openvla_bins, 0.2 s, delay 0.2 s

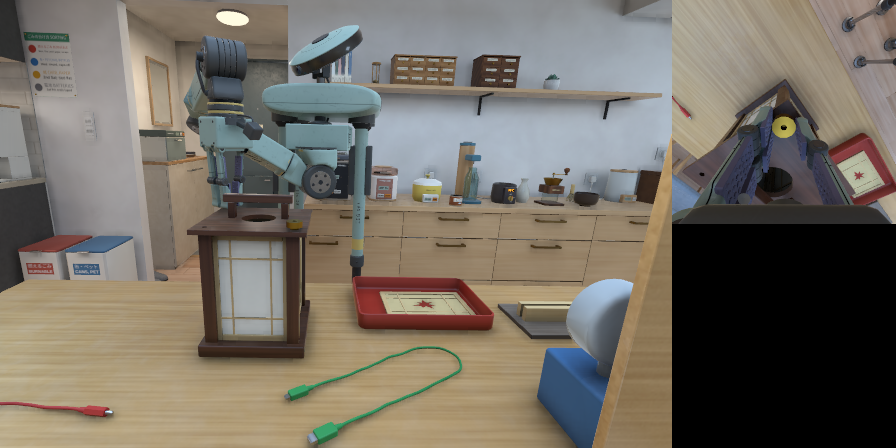R -206 -52 662, -3 97 24, 57 -18 80, 24. Base. Camera 1159, 3 -97 -24

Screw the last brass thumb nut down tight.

128 128 128 130 62 112 84 128 128 128
